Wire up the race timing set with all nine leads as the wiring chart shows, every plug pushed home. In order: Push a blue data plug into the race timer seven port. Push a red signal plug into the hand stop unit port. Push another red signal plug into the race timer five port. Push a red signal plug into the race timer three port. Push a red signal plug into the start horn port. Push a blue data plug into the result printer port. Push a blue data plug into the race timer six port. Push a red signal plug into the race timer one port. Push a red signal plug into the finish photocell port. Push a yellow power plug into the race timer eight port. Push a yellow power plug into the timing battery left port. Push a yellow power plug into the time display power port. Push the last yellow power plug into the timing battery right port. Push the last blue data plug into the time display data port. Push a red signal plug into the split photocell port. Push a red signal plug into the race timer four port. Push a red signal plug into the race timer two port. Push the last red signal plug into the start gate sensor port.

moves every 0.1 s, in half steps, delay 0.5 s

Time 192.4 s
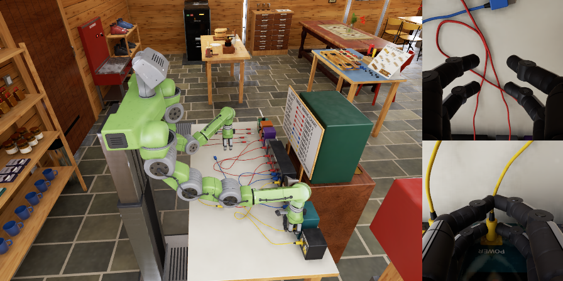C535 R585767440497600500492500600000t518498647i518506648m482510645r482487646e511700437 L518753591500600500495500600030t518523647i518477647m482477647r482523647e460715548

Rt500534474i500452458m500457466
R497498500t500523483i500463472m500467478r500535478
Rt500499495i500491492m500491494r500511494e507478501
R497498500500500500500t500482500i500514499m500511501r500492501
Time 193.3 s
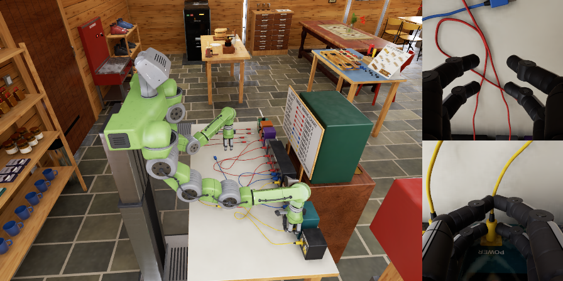C535 R585767440497600500491500600000t518494645i518505645m482510645r482486646e509701437 L519753591500600500495500600030t518523647i518477647m482477647r482523647e460715547

Rm500499500r500501500
hold
R498498499
R498496499
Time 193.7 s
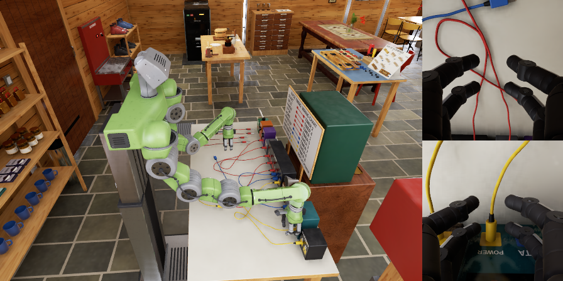C535 R584767440497600500491500600030t518477647i518523647m482524647r482476647e509701437 L519753591500600500495500600030t518523647i518477647m482477647r482523647e460715547

R498492499
R496486499
R486468502
R470454509500502500500
R436456528500506500500
R403468548500512503500
R383482560500522503500
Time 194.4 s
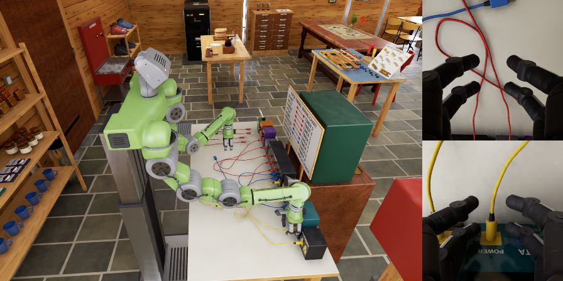C535 R584767440497600500491500600030t518477647i518523646m482523647r482477647e509701437 L519753591500600500495500600030t518523647i518477647m482477647r482523647e460715547

R379492564500530503500
R378498566499534504500
R378500566501536506500
R378502566502536504500
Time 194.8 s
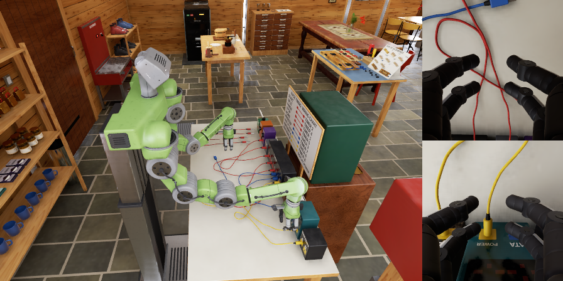C535 R578759443498600500493500600030t518477647i518523646m482523647r482477647e503703438 L519753591500600500495500600030t518523647i518477647m482477647r482523647e460715547

R379502564502534504500
R390500557502526504500
R404500549502520504500
R425502539502512504500
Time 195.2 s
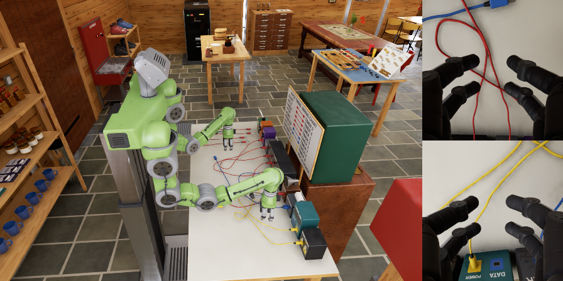C535 R554756456497600500512500599030t518477647i518523646m482523647r482477647e482712442 L519753591500600500495500600030t518523647i518477647m482477647r482523647e460715548

R443502529500506503500
R467500515
hold
hold
